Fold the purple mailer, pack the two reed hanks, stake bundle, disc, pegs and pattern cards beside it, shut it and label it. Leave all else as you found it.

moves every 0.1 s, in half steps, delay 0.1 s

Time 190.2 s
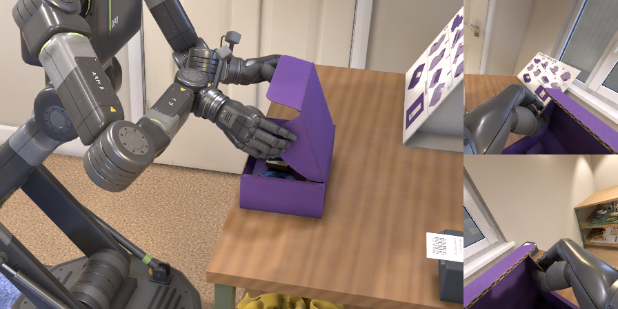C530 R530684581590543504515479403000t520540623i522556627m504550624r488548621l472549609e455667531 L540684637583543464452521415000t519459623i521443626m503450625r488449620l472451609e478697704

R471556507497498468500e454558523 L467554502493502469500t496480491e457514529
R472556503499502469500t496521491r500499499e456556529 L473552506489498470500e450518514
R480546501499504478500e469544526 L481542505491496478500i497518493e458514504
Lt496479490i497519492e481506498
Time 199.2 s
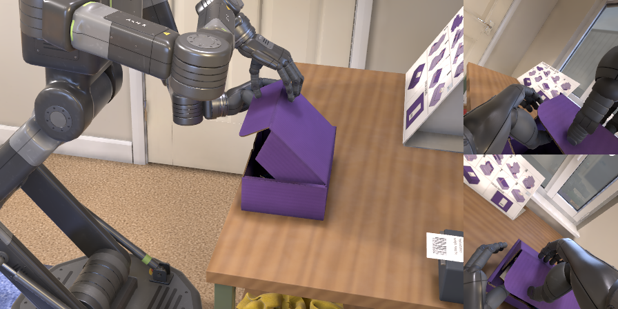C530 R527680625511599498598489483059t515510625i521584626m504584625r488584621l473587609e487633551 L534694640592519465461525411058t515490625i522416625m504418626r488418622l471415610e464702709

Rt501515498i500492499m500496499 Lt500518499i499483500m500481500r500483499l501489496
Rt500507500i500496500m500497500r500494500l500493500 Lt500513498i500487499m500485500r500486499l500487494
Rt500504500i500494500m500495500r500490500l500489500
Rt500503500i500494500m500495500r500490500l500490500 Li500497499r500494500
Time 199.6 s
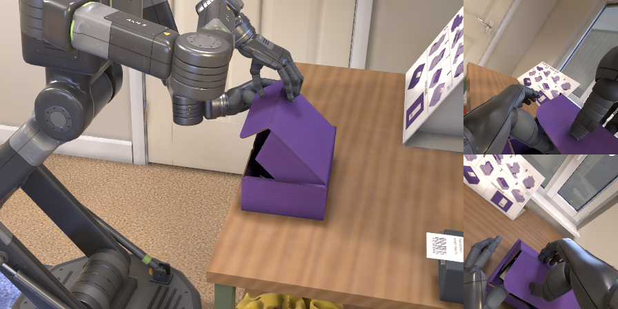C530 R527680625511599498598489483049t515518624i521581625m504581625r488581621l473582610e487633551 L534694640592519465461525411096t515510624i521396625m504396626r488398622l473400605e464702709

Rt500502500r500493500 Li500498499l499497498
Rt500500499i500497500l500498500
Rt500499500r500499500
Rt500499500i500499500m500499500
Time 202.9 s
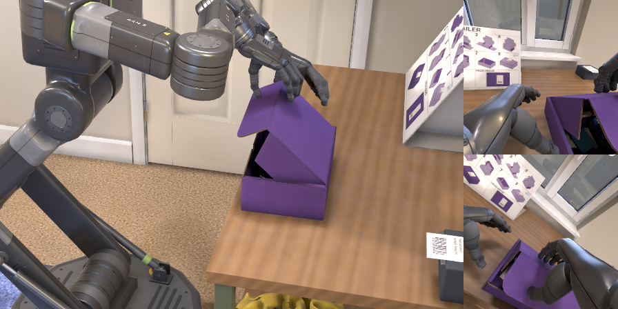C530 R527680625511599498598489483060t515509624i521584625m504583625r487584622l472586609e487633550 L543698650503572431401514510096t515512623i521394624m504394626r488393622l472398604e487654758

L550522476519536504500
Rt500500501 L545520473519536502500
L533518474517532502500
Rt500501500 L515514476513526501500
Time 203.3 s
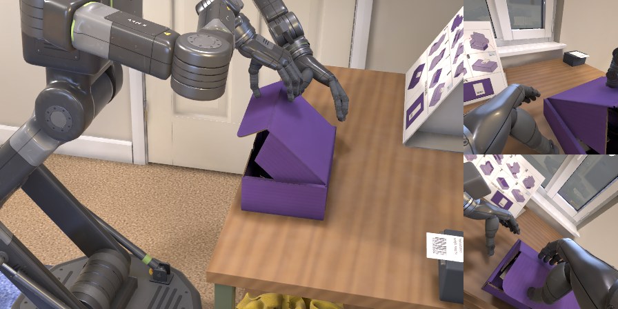C530 R527680625511599498598489483060t515508624i521584626m504583625r487584622l472586609e487633550 L553703646485580442407508536096t515512623i521394624m504394626r488393622l472398603e502641749

Rt500501500 L503510479511520502500e551436437
Rt500501500 L499512478510520500500e535472447
Rt500501500 L497516472512526499500e522518456
Rt500501500 L490522465513532501500
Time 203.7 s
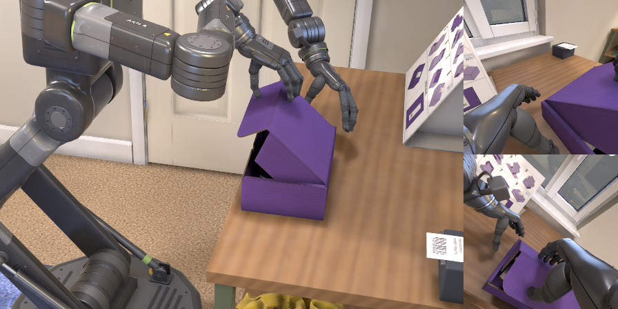C530 R527680625511599498598489483060t515509625i521584626m504583625r487584622l472586609e487633550 L557706643476584452414504551096t515512623i521394624m504394626r488393622l472398603e512628738

L479528470509524504500
L475526479
Rt500502500 L479516491502502500500
L486506495
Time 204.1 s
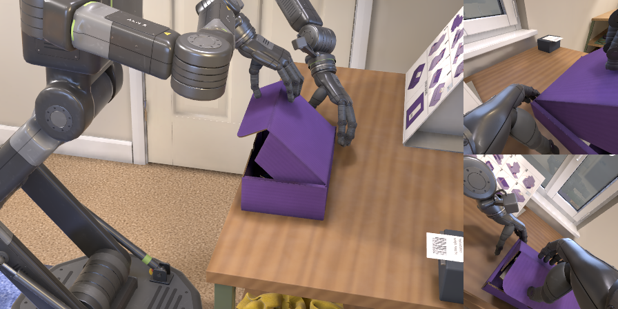C530 R527680625511599498598489483060t515509625i521584626m504583625r487584622l472586609e487633550 L555711638468586461423500564096t515512623i521394624m504394626r488393622l472397603e514635733

hold
Rt500502499
hold
hold
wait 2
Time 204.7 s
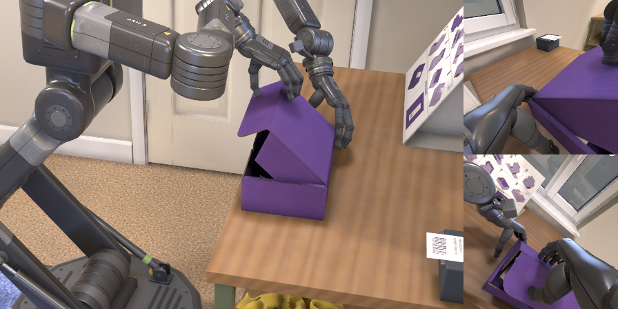C530 R527680625511599498598489483059t515510624i521584626m504583625r487584622l472586609e487633550 L554712637468587462423500564096t515512623i521394624m504394626r488393622l472397603e515635732

hold
Rt500501501
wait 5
R499510494498500490500t500498500i500503500m500503500r500503500l501501501
R502518489498498482500 L493498497
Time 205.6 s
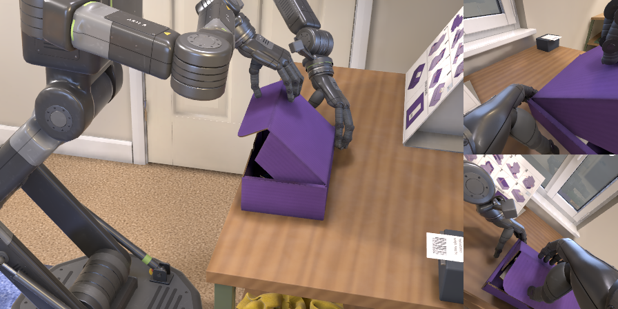C530 R527680625511599498598488483059t515510625i521584626m504583625r487584622l472586609e487633550 L554712637468587462423500564096t515512623i521394624m504394626r488393622l472397603e514635732

R505524488498498482500t500498500l500502500
R510524491497500488500t499498500 L491498498
R513524493498500492500l499502499
R515522494t498499500l499503499e501506504
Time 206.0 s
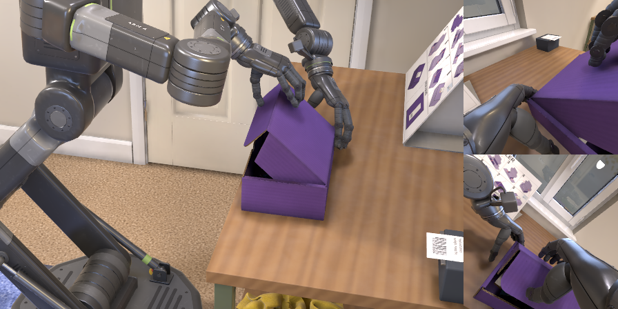C530 R529684623521598496596479484065t517507625i521586626m504586625r487587622l473587610e487635550 L553712637468587462423500564096t515512623i521394624m504394626r488393622l472397603e514635733

R517522492t497501500
R517520492500500500500l499504499
R509524494
R501526498499500496500t498504500l500502499 Li500502501
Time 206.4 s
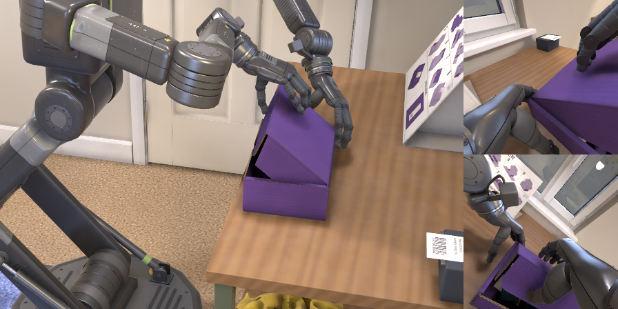C530 R533688623522598496596478484068t515504624i521586626m504586625r487587622l472589609e486636550 L553712638468587462423500564096t515512623i521393623m504394626r488393622l472397603e514635733

R494530499498500492500t499505500
R489532498498502490500t499506500l500499500
R485532499499502488500t499507500 Li501504501
R484532500499500486500
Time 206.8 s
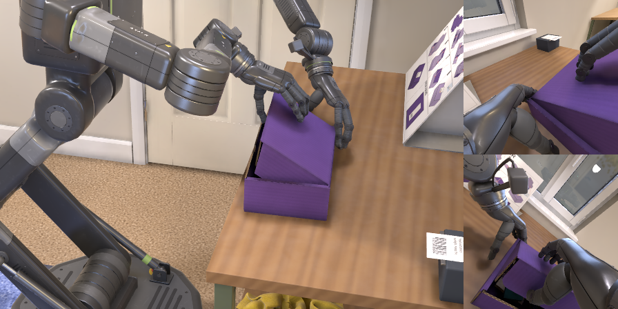C530 R532693623526597495595474484067t514505624i521586626m504586625r487587622l472590609e486640550 L553712637468587462423500564096t515512623i521392623m504394626r488393622l472397603e514635733

R482528500498500482500t500506500e503518512 Li501504501
R482526500496500482500t500506500e503518514 Li501504501
R485516499t501506500i500498500 L493498497i500506502
R492508500499500496500i500499500m500499500r500498500l500498500 Li500508502
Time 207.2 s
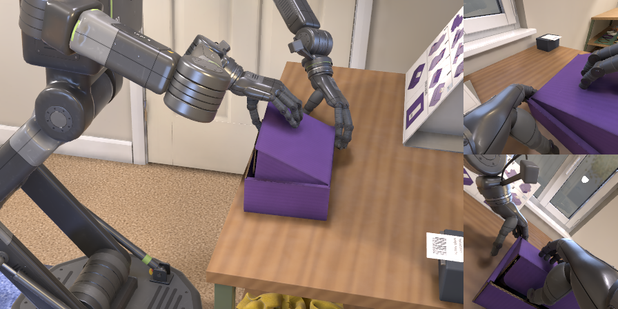C530 R529698623536593494592463484067t514506624i521589625m504589625r487587622l472589609e486644552 L553712637468587462423500564096t515512623i521395624m504394626r488393622l472397603e515635733

R496504499t501507500i499496500m500497500r500496500l500496500
Rt501509500i499495500 Li500509502
Rr500499500 Li500510503
Ri500496500 Li500511503
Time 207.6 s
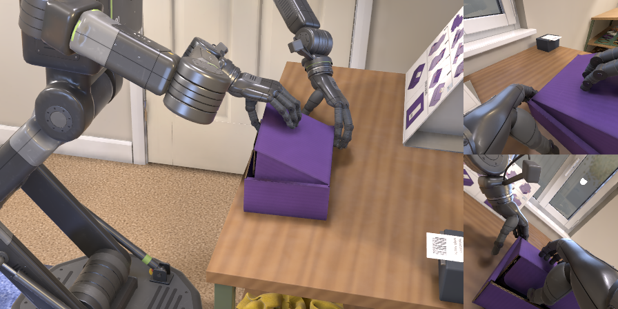C530 R529698623537593494591463485066t514507624i521588625m504588625r487585622l472585609e486645552 L553712637468587462423500564096t515512623i521399625m504394626r488393622l472397603e515635733

Rr500499500
Rt501506500i500497500 Li501508502
Rt501504500i500499500m500499500
Rt501503500
Rt501502500 Li501506501
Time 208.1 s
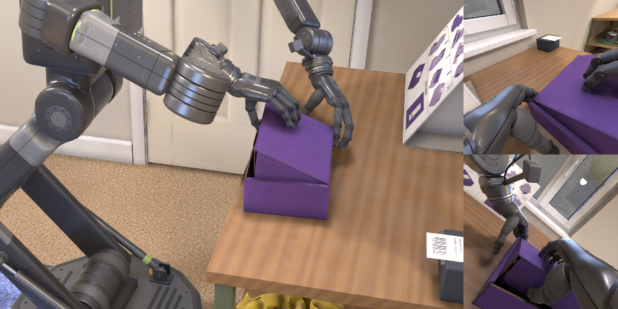C530 R529698623537593494591462485065t514508624i521587625m504588625r487585622l472585609e486645552 L554712637468587461423500564096t515512623i521401626m504394626r488393622l472397603e515634733

Ri500500501
Rr500501500 Li501505501
Ri500499500
Rt502507500i500497499r500500499
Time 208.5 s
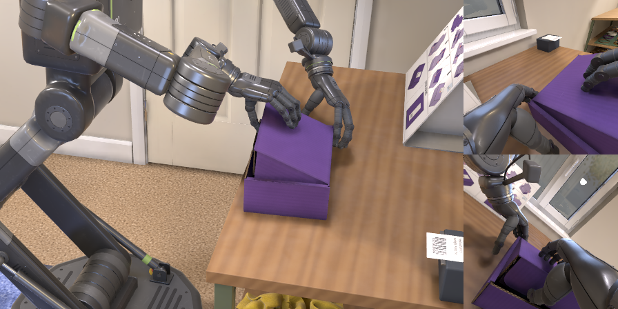C530 R529698623537593494591462485067t514506624i521588626m504588625r487585622l472585609e486645553 L554712637468587461423500564096t515512623i521401626m504394626r488393622l472397603e514634733

R497504497500500502500t501506500i500498500r500499500
R491508498502500510500t500502500i500500501
R485510499504500518500t500499500i500501501m500501500r500501501l500501500 Li500506501
R485512499505500521500t500498500i500501500r500501500l500502500
R487512499503500522500t500499500i500501500m500501500r500502500l500503500
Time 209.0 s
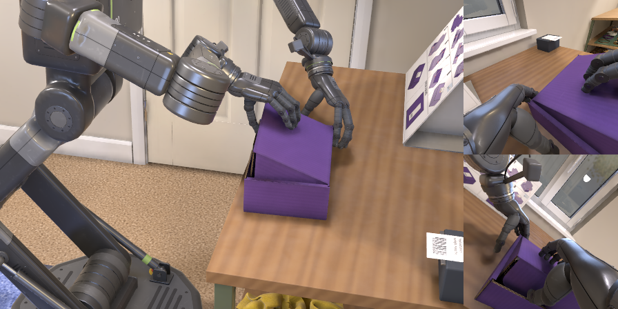C530 R527698623532595495593467485071t513504624i521590626m504591625r487586622l472585609e485645552 L554712637468587461423500564096t515512623i521401626m504394626r488393622l472397603e514634733

R490512500503502522500t500499500i500502500m500501500r500503500l500503500 Li500506501
R492512500504500524500t500497500i500504500m500503500r500504500l500503500
R494512499506500523500t500497500i500504500l500502500
R494514499505500521500m500502501e501494498 Li500506502
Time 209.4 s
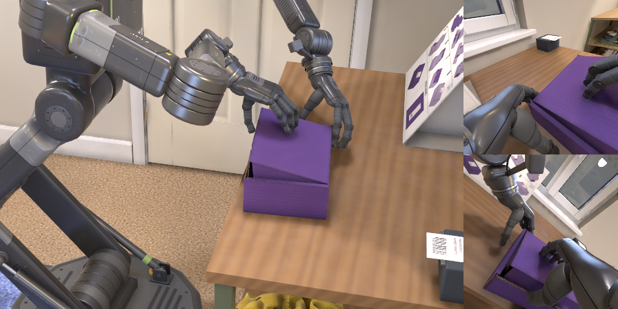C530 R526700624518598497597481484075t513503624i521592626m504593625r487589622l472590609e485645551 L553712637468587461423500564096t515512623i521403626m504394626r488393622l472397603e514634733

R494516499505500519500
R496516499504500518500 Li500504501
R498516499504500516500i500498500 Li500502500
R496514499503500512500i500497500 Li500498499
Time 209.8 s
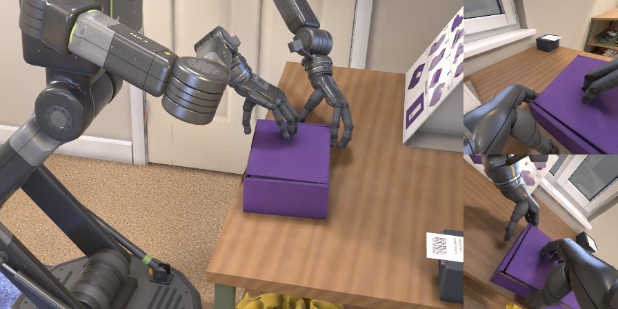C530 R525703624506600499598494484079t513501624i521595626m504595625r487590622l472591609e485644550 L553712637468587461423500564096t515512623i521405627m504394626r488393622l472397603e514635733

R496510499i500496500 Li500494498
Rm500500501 Li501492497
Ri500497500 Li501490497
Li501489496
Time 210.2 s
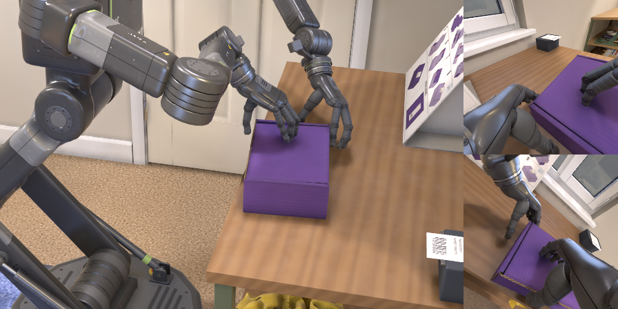C530 R525703624502600500599498483078t513501624i521592626m504594625r487590622l472591609e485644550 L553712638468587462423500564096t515512623i521404627m504394626r488393622l472397603e514635733

Ri500497500
Rm501500501 Li500493498
Ri500498501
R492492494t501495500i500503501m501503501r500507500l500506497 L500484502
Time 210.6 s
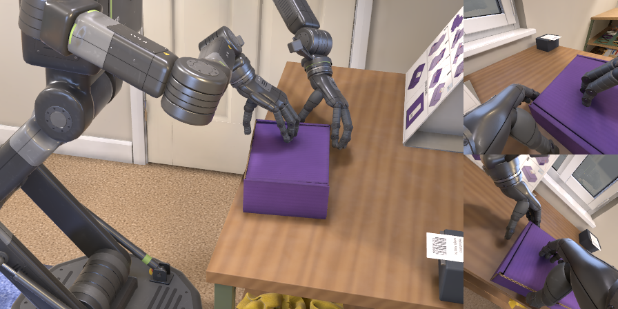C530 R525703624502600500599498483077t513501624i521590626m504594625r487590622l472591609e485644550 L553712637468587462423500564096t515512623i521397625m504394626r488393622l472397603e514635733

R489458486i499505500m501504501l500508497 L506460509
R487438464500494500500t501497500i499505499 L509440519
R487446435501486494500t501500501m499500500e463458429 L502434526e488480526
R488468406500480490500l500502499e434464405 L495436532e485480530
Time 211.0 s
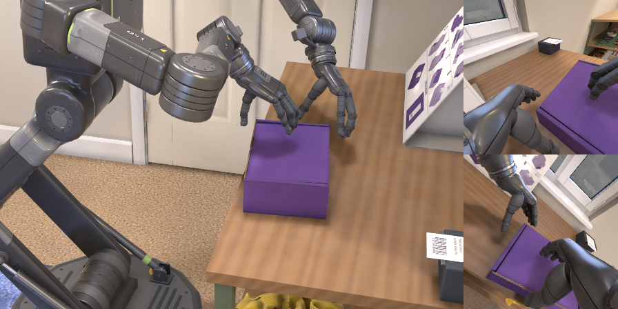C530 R523695620502600500599498486086t514496624i521595626m505598626r487597622l472597606e483641546 L555704640468587462423500564096t515512623i521394624m504394626r488393622l472397603e513632736

R489482394502478489500i500501500e414472397 L491440533e483482531
R491486391502476489500e398476401 L487448540501500496500e480482536
R492486389501476487500e388478409 L476460547505498488500e472474539
R493484391501478487500e383476421 L469470552510496483500
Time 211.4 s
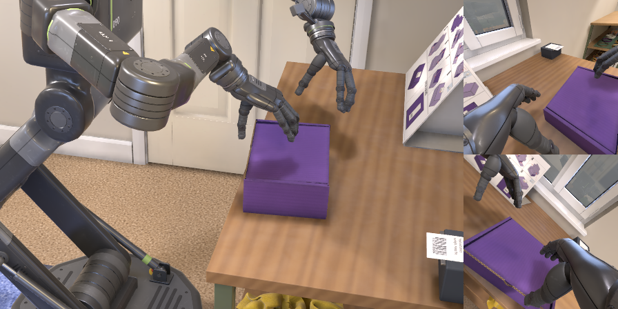C530 R522691599510600502600490502085t515497625i521597625m504597626r487597622l472596606e466634525 L554693648470588462423501564096t515512623i521394624m504394626r488393622l472397603e509626743

R490486389501478487500e382478437 L463478554512496481500
R492486387501478487500e383476450 L460482557513496478500
R492486389501478487500e391480464 L460484555513496478500
R492488389501478487500e402478476 L462482556513496478500
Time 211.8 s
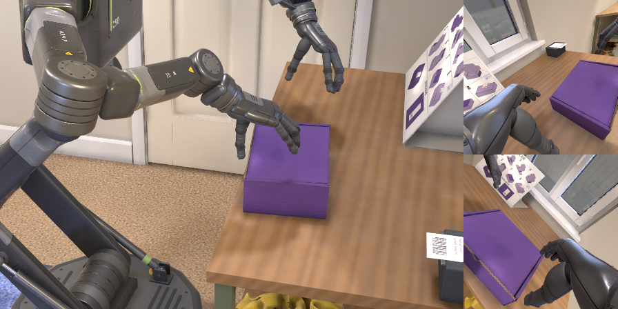C530 R521688577518598504597482517085t515497625i521597626m504597626r487597622l472596607e440629511 L548688660484594469421508561096t515512623i521394624m504394626r488393622l472397603e500619754

R493488391502476489500 L460484557511498479500
R494488413502482489500 L467488543508498484500
R497492451 L482494521506498490500
hold
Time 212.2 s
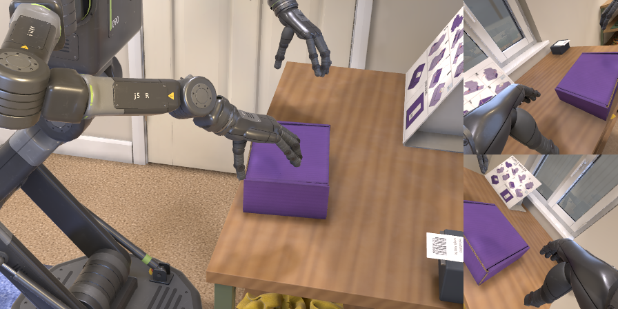C530 R520685558524597508592474530085t515497625i521597626m504597626r487597622l472596607e420625507 L542685671498597475421514560096t515512623i521394624m504394626r488393622l472397603e488620764

hold
hold
hold
hold
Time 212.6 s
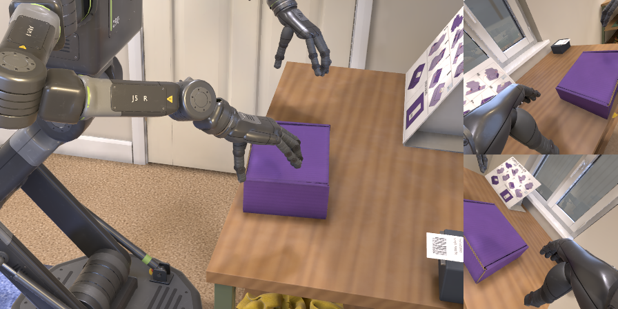C530 R521685557524597508592474530085t515497625i521597626m504597626r487597622l472596607e419625507 L543685671498597475421514560096t515512623i521394624m504394626r488393622l472397603e488620765

R496500499 L493500497
R496500501
hold
hold
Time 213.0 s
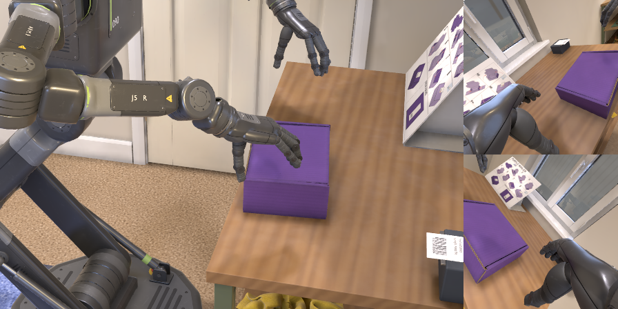C530 R520685557524597508592474530085t515497625i521597626m504597626r487597622l472596607e419625507 L542685671498597476421514560096t515512623i521394624m504394626r488393622l472397603e488620765

hold
R533508482501510487500t500504500i500495500m500495500r500495500l500495502 L495502487504510499500
R567516463502520475500t500510500i500489500m500490500r500489500l500489503 L495504479508520498500
R588522455503526470500t500510500i500489500m500489500r500488500l500488502 L495504472512524497500
R588522455503528469500t500510500i500489500m500489500r500488500l500489500 L494504473512522497500
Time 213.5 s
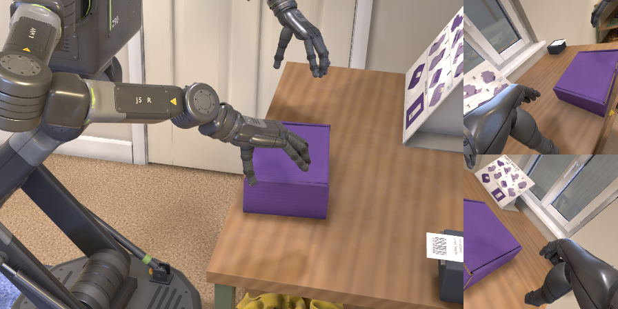C530 R527686554533594506591467524076t515501625i521591626m504592626r487592622l473590609e422627507 L542686669497598478426513566096t515512623i521394624m504394626r488393622l472397603e490619763

R588520455503528469500t500509500i501489500m500488500r500488500 L494502475512522497500
R588520455503528469500t500509500i501489500m500488500r500488500l500493499 L492502475512524497500
R590520454500528467500t500509500i500495500m500494500r500495500e561586533 L494502473509524496500
R590520456500530467500t500509500i500495500m500495500r500496500 L494502475509522496500
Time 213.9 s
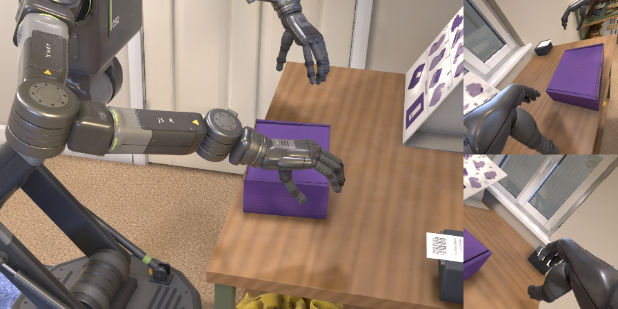C530 R547690545552586500585448507049t515513625i521577626m504577626r487577622l473578609e430640510 L541686665496599487437508578096t515512623i521394624m504394626r488393622l472397603e496616758

R590520456502530467500t500507499i500494499m500496499 L492502475512522497500
R586524457503528469500t500500499i500497500m500497500 L492504475512522497500
R578532463501522477500t500504499i500498499m500498499e568584568 L492504473512524497500
R568538474501514485500t500501500i500501500m501500500e569564566 L492504473510524498500
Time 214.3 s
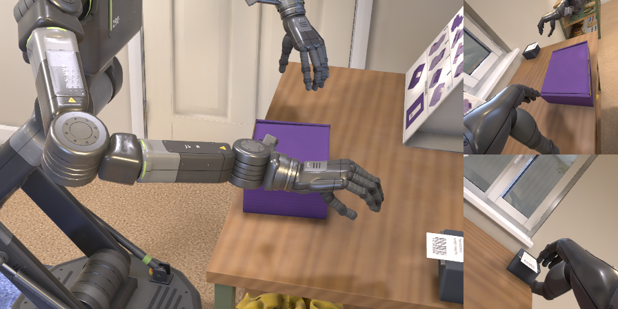C530 R566693536568573490572431491035t515521624i521571625m504572625r487573622l473575609e440658519 L541687660497600495450503587096t515512623i521394624m504394626r488393622l472397603e501614753

R559540482t500501500 L494502475510522498500e532488460
R552542486m500501500 L492502475510520498500e530490462
R531528491 L494500483508514498500
hold
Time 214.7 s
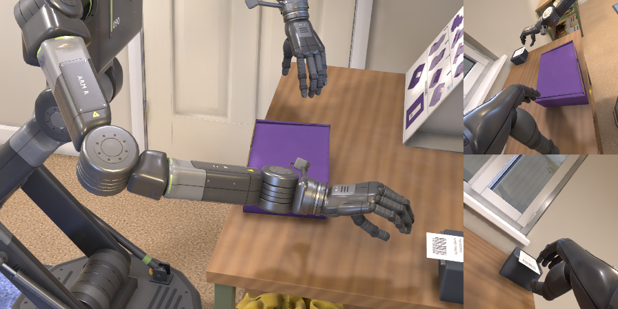C530 R579701531571569486567427486034t515522624i521571625m504572625r487573622l473575609e451668529 L540688656498600502465497594096t515512623i521394624m504394626r488393622l472397603e506611746

hold
hold
hold
hold
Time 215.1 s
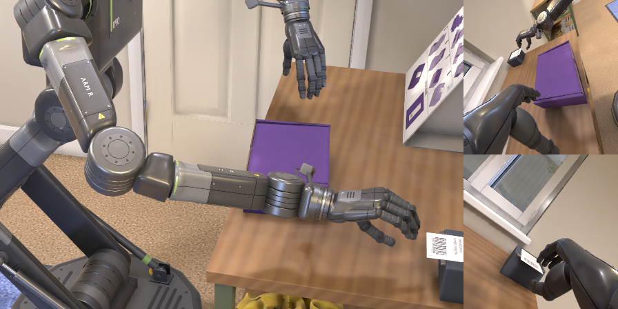C530 R581703531571568486567427486035t515522624i521571625m504572625r487573622l473575609e452670531 L540688655498600504468496594096t515512623i521394624m504394626r488393622l472397603e507611745

hold
R498498500 L498500500
hold
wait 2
R515504494t500502500i500498500m500498500r500497500l500497500
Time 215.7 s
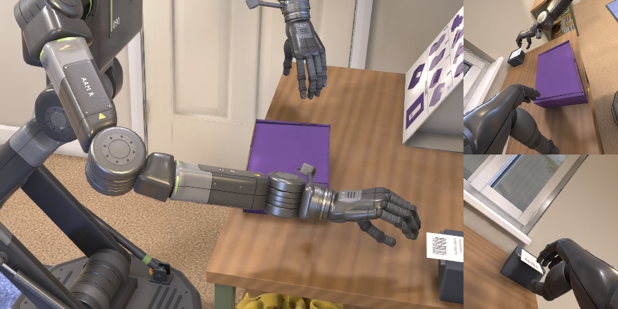C530 R581703531571568486567427486035t515522624i521571625m504572625r487573622l473575609e452670531 L541688655498600504467496594096t515512623i521394624m504394626r488393622l472397603e507611745

R533512492500500498500t500504500i500496500m500495500r500495500l500495500
R537512493
R530508495t500503500i500499500m500499500
R525500494t501513497i500494499m500498499e550496546 L495500497
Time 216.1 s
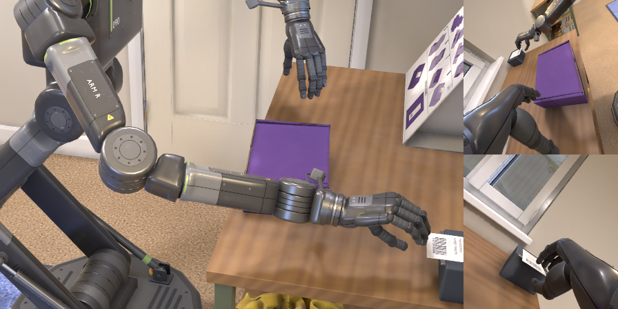C530 R587705530572568486567427487028t515525624i521568625m504568625r487568622l473570609e458672537 L541688655498600504467496594096t515512623i521394624m504394626r488393622l472397603e507611745

R524498496t500500501i499500500m500499500
R522496497t501508498i500495499m500496499
R520496497t499494502i500502501m500500501
R510494500
